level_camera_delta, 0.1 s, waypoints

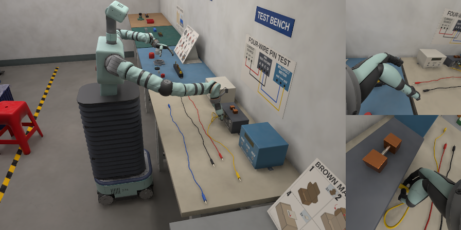R 285 856 1368, 19 88 43, 11 42 -90, 0, tips 11 33 88, 15 51 90, 5 38 53. L -54 655 1947, 27 61 -74, -94 0 -34, 81, tips 13 10 103, 18 -89 104, 3 -90 105. Base. Camera 1709, 0 52 85, 100 1 0

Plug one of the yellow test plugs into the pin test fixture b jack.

R509499504500500500500t507519488i505480486m500500499 L502501501501500500500t500500500m500500500 B500500500
